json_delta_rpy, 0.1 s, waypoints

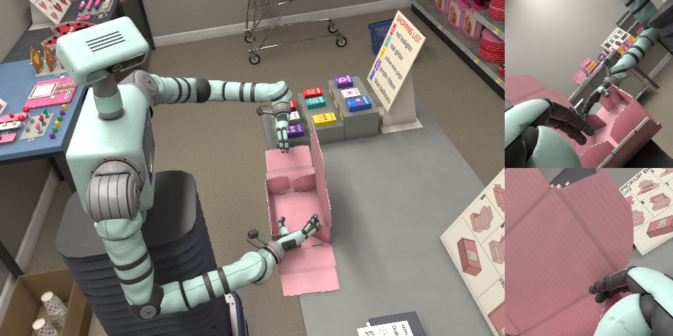R 463 -104 876, 29 95 -6, 95 -29 11, 81, tips 12 -5 103, 18 90 104, 3 89 106. L 474 204 904, -2 -47 -88, 5 88 -47, 54, tips 13 -6 104, 18 -73 105, 3 -73 106. Base. Camera 349 -1020 1832, 1 78 -63, 99 -11 -12

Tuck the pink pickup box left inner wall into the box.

{"right": {"position": {"x": 0.2, "y": -0.2, "z": -4.0}, "rotation": {"roll": 0.9, "pitch": 0.3, "yaw": 0.0}, "thumb": {"thumb_x": -1.2, "thumb_y": 0.0, "thumb_z": 0.3}, "middle": {"middle_x": -3.1, "middle_y": 0.0, "middle_z": -0.1}}, "left": {"position": {"x": 2.6, "y": -28.4, "z": 16.0}, "rotation": {"roll": 0.6, "pitch": -0.1, "yaw": 1.4}, "thumb": {"thumb_x": 0.1, "thumb_y": 0.1, "thumb_z": 0.0}, "index": {"index_x": 0.0, "index_y": -0.1, "index_z": -0.6}, "middle": {"middle_x": 0.4, "middle_y": 0.1, "middle_z": -0.9}}}
